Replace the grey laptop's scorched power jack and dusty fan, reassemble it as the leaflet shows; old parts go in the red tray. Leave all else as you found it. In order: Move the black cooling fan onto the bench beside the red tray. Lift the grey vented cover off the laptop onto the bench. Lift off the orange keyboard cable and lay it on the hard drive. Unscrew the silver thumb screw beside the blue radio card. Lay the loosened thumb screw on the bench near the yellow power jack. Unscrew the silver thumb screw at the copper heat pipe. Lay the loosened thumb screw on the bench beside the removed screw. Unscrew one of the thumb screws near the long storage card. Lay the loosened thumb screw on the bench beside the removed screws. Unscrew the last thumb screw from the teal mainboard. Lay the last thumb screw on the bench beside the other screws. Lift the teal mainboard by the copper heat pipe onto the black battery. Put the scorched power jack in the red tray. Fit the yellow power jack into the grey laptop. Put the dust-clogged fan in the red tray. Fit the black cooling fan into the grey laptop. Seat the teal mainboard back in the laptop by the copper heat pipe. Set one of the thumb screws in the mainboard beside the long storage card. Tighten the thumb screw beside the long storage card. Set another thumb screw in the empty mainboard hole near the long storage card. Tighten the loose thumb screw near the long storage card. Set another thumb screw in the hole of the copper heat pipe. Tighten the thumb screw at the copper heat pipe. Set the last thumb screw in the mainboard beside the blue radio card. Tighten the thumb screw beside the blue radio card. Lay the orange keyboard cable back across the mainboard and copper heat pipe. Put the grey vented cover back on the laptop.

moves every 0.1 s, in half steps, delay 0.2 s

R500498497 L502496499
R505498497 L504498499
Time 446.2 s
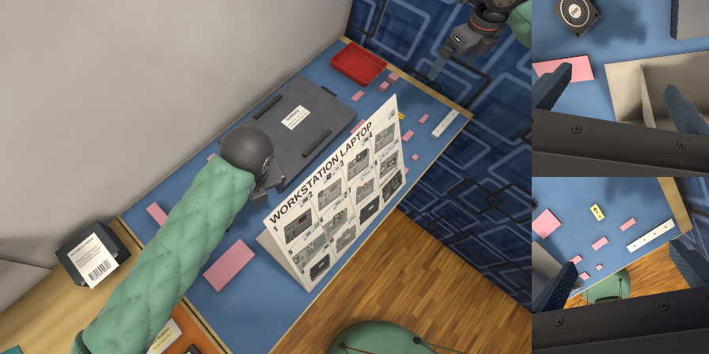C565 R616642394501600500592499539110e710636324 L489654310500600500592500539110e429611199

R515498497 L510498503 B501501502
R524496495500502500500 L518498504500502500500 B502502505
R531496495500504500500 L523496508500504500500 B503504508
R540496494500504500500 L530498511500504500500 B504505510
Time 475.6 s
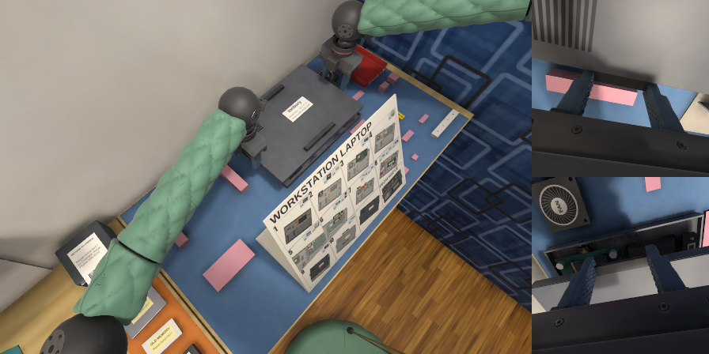C565 R547674412500600500570500429059e651566358 L480674346500600500570500429059e426624234

R421496421 L423498423
R423496423 L423496423
R423496423497498502500 L424496421
R423496423e423494523 L424498421e452494429
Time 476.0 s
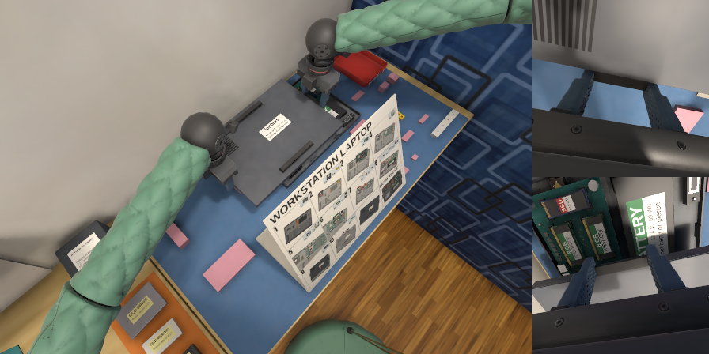C565 R532673397501600501570500428059e642566361 L465673332500600500570500429059e412624216

R421494421e417490522 L420498422e453490428
R420492419e416498521 L420496422e459490426
R420494419e414508517 L421498421
R421496421e414508514 L423498423
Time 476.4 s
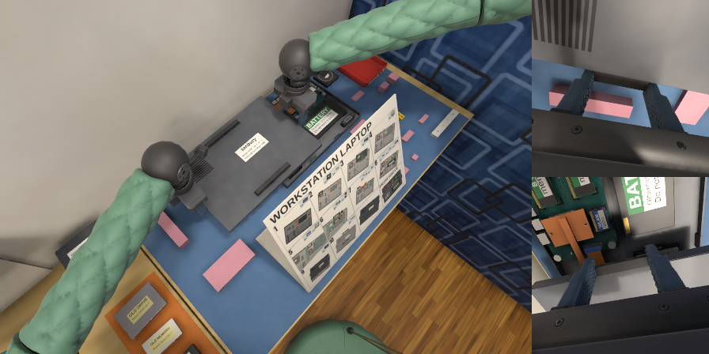C565 R513673379500600500570500428059e629564365 L446673313501600501570500429059e401623198

R424496424e410510512 L422498425
R423496423e411510510 L421498424
R434504432e414514507 L432506433
R449520446e423518506 L450522447
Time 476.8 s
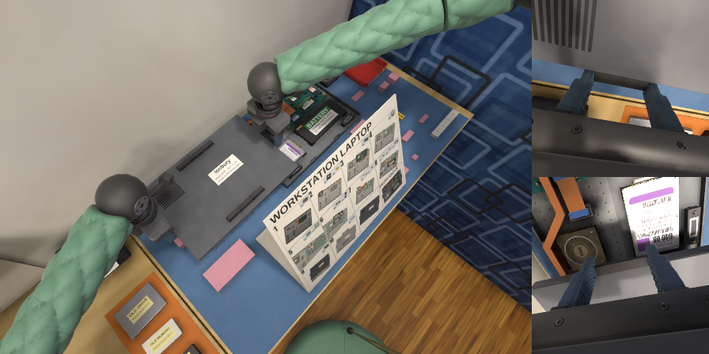C565 R498673364501600500569500428059e612564368 L431673299501600500570500429059e393620177

R467536464e440526501 L467538467e499504488
R483550480 L482552481e506520491
R493544490 L493546493
R499530496 L500532497
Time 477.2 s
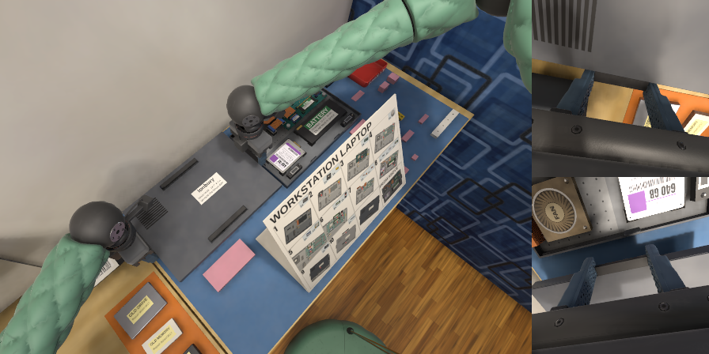C565 R486680352501600500569499428059e599567368 L419680287501600500570500428059e389619164

R502518499 L502518499
R502516496 L503516498
R502510496 L500512497
R500502497
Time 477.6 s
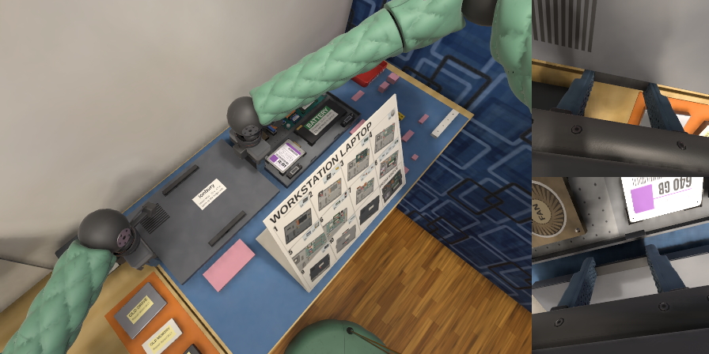C565 R485687352500600499570499428059e596571368 L419687286500600500570500429059e391623163

hold
hold
R499496498502498499521 L500498500501500502521
L500496500
hold
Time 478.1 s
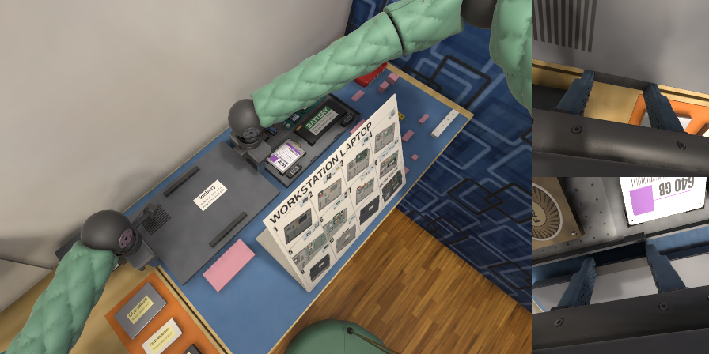C565 R485688352500600499570500428059e595572368 L419688286500600500570500429059e391623163

R500494497
R500492497 L500494497
R500488497 L500488497
R502472496 L500470497
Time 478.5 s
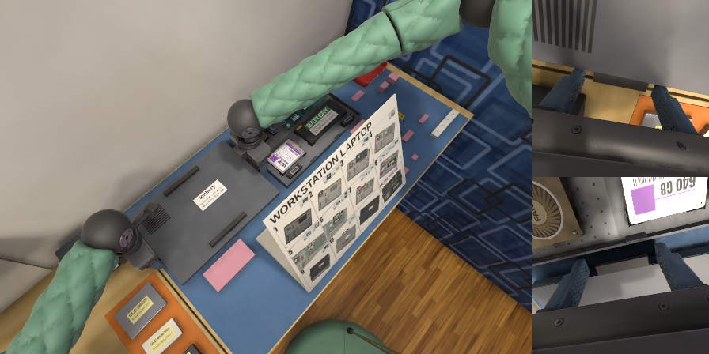C565 R485688352500600500570499429080e595572368 L419688287500600500570500429080e391623163

R503452500500500500479e500482500 L500450497e501496512
R507444510500492500500e506476501 L508434504e495480521
R513448518500482500500e513480501 L520428515500500497460e494472536
R517466524500468500500e510490500 L542444539505500494460
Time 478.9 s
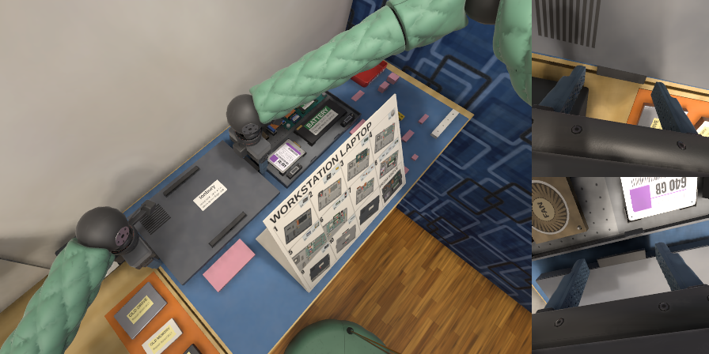C565 R485683352500600500570500429080e597569368 L419682287499600500570501429080e390622163

R517488527500452500500e507500500 L566468561510500490460
R520496532500446500500e507504500 L577486573511500487500
R522498538500444500500e507502500 L579494579511500487460
R522496538500444500500e507502500 L580498578512500489460
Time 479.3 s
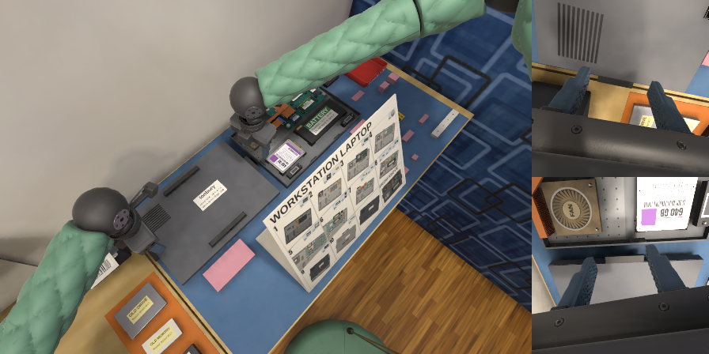C565 R488676357500600500585500447059e602565368 L427671295503600504570500429059e391619171

R524496537500444500500e507506500 L580496573512500489500
R526496536500444500500e507506500 L580496573512498489500
R524496537501444502500e504502499 L580494573512498489500
R524496537503442500500 L582496577512500489500
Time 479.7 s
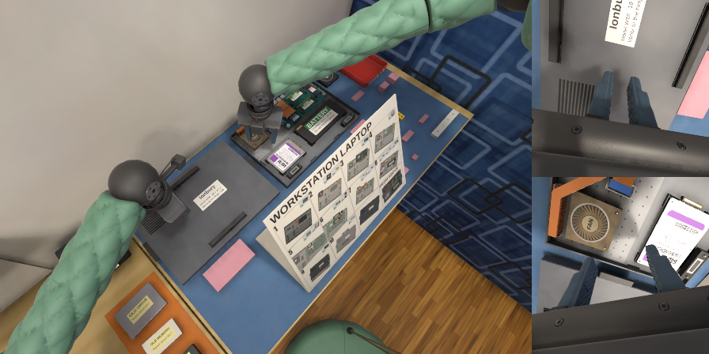C565 R493676366500600499599500487059e607565368 L444671313512599512570500429008e397625186

R524496537502444499500 L578496575512500489500
R522494538500444500500 L579494576512500489500
R522498538500444500500 L578496575512500489500
R520498532500444500500e496504501 L581496575512500489500
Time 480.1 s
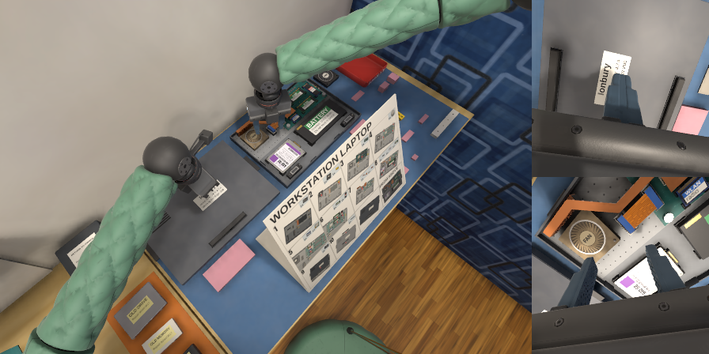C565 R498676375500600500596500529059e612564368 L461671330520596520570500429000e406630201

R517500524502446499500 L579496576512500489500
R513514518502464499500 L579494576512500489500
R510530515500484500500 L577498573512498489500
R506522508 L568506564512498489500
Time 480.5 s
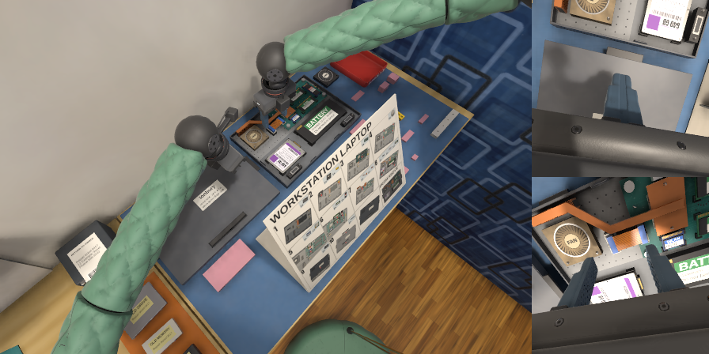C565 R502676382500600499579500562059e615564367 L476670345527593526570500429000e417634215

L554520552510500490500
L536534533e541514530
R499494496 L520546515503500498500
L508554504
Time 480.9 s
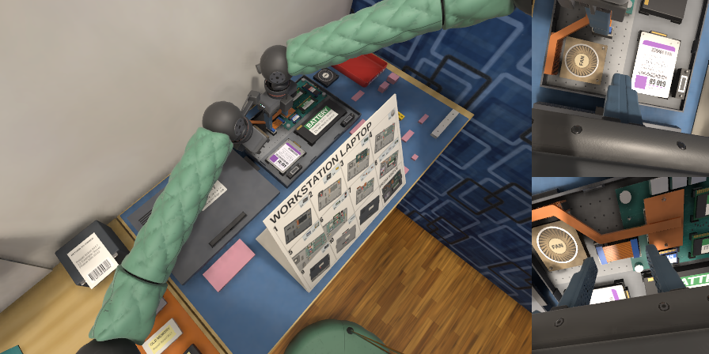C565 R504681385500600499571500571059e615567367 L493673363535587534571500429000e430639226

L502556499
L500532497
hold
hold
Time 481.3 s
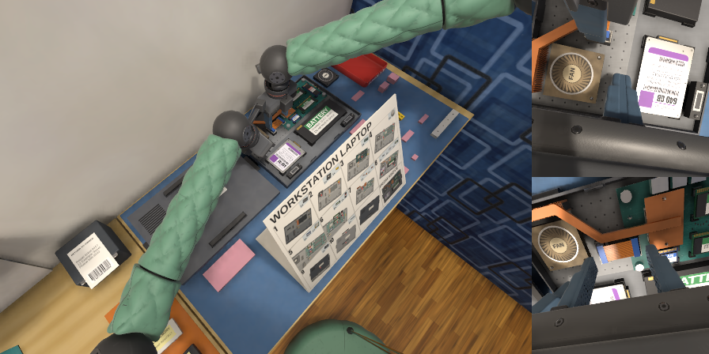C565 R504681385500600500571500571059e615567367 L496685365536587535570500429000e434643226

L500496497
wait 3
R502498496
hold
hold
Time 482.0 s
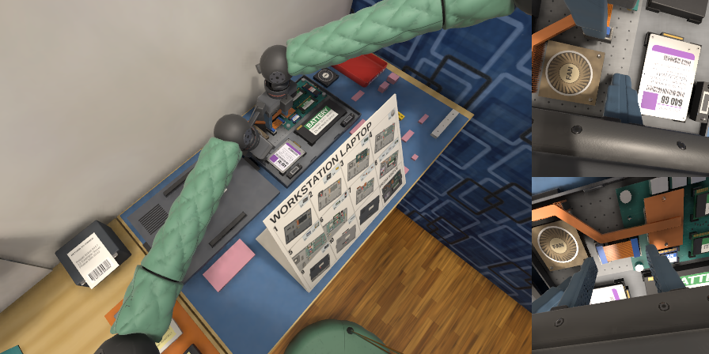C565 R504681385500600500571500570059e615567367 L496686365536587535570500429000e434643226

hold
R498502497 L499504496
R495512496503498500500 L497512495
R497520495 L497514495
R500520497500500500479e475512503 L498508497
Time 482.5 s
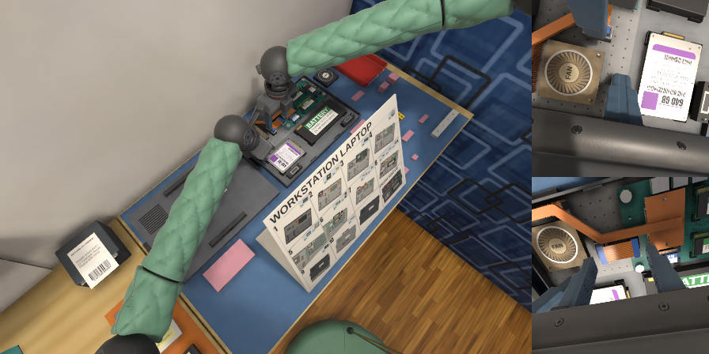C565 R504682385500600500571500571059e615567367 L496687365536587535570500429000e434644226

R500512497e478510504 L500508497e511506509
L500512497e514500510
R500490497
R500486497
